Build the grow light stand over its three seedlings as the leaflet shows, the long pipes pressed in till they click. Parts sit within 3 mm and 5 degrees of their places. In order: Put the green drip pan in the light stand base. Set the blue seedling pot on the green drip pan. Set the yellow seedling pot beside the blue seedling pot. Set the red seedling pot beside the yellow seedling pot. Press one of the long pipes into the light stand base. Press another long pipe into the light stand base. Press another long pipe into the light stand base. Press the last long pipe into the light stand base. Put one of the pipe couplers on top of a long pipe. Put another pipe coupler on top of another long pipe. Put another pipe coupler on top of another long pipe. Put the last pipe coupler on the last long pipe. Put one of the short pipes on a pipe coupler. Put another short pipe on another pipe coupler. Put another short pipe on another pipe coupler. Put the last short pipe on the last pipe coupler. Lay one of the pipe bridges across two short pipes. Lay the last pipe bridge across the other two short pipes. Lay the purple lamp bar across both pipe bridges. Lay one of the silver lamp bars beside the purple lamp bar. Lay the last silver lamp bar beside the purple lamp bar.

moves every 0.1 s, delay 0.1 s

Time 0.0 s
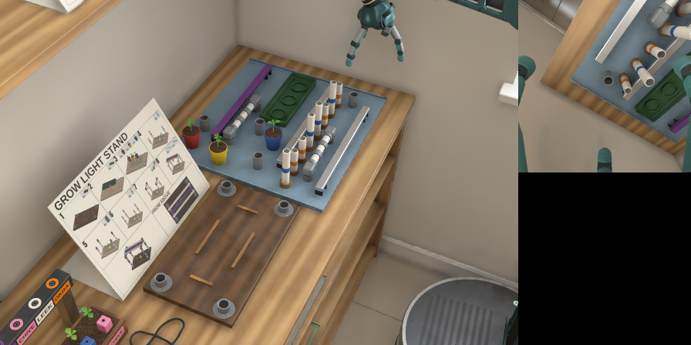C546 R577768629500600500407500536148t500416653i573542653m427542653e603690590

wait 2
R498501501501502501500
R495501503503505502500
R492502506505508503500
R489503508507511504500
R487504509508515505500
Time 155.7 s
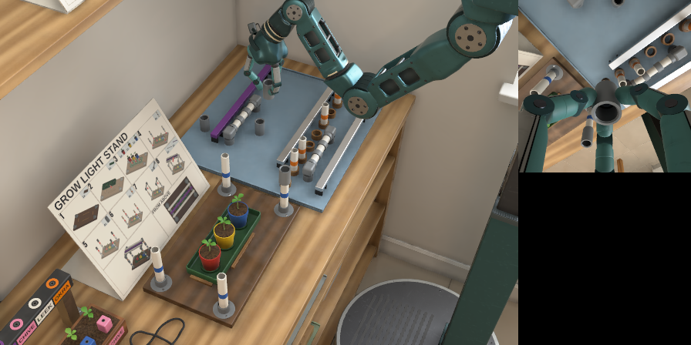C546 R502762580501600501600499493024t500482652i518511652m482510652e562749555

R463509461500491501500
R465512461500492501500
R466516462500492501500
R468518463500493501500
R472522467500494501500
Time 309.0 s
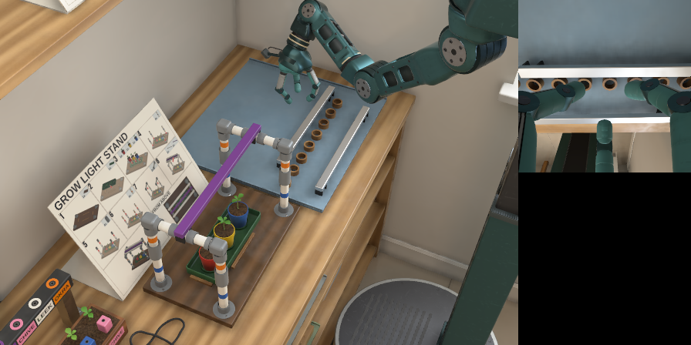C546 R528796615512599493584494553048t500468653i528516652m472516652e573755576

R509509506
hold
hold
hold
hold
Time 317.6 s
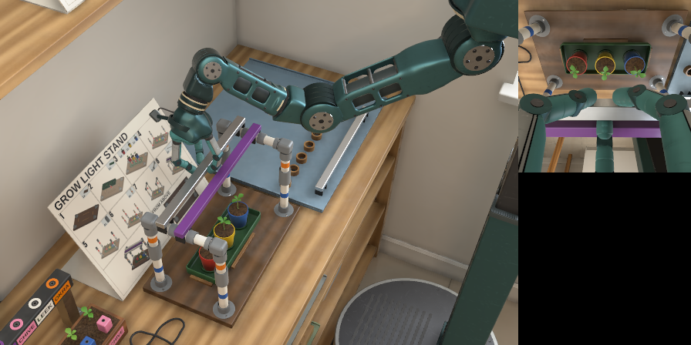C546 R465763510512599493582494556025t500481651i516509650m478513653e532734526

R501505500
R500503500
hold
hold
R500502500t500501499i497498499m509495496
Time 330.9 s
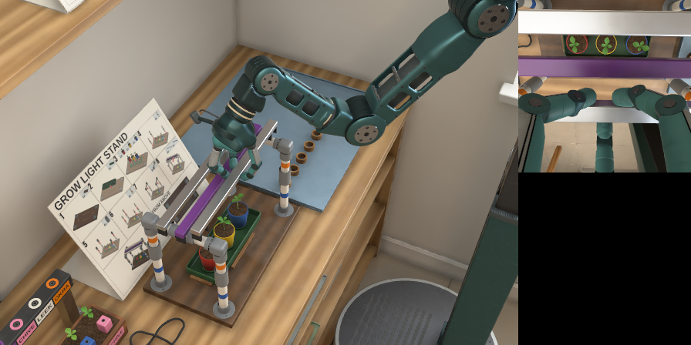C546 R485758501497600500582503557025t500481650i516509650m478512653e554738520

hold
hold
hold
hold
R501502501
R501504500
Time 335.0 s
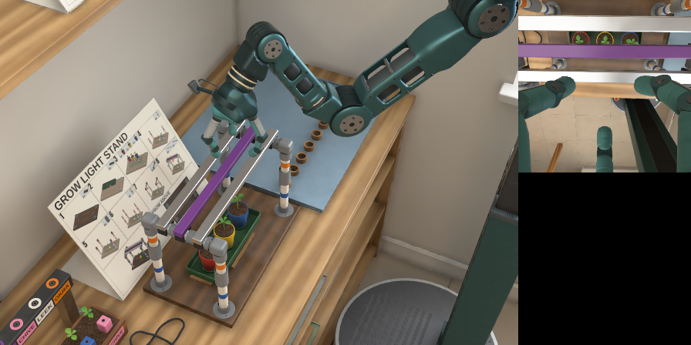C546 R485736501496600501582503557070t500457653i538522653m462522653e545729518

R500493500
hold
hold
hold
hold
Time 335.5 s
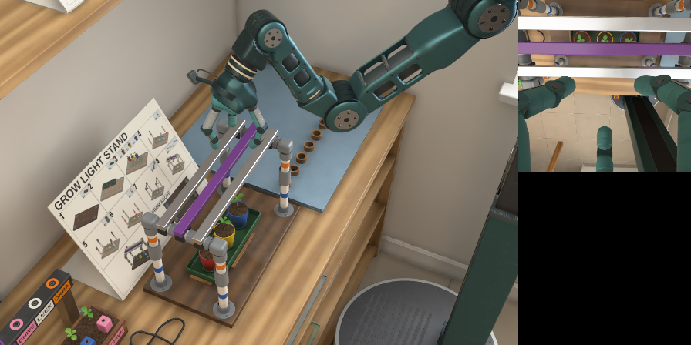C546 R485732501496600501582502557070t500457653i538522653m462522653e542726517

hold
hold
hold
hold
hold
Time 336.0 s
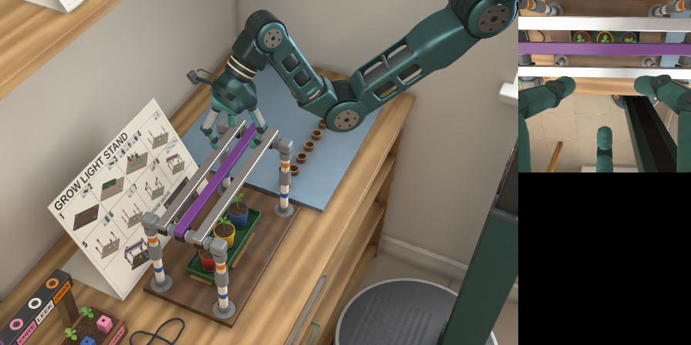C546 R485732501496600501582502557070t500457653i538522653m462522653e542726517

done
